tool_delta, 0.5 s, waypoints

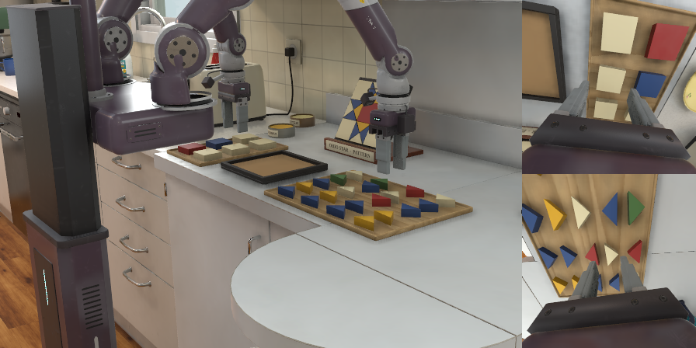R 264 414 1493, -1 100 0, 77 1 64, 41. L -87 415 1972, 0 100 0, -52 0 85, 70. Base. Camera 499, -1 27 96, 100 4 0

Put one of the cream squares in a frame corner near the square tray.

R498501508499500504500 L500504508499499500500 B500500500
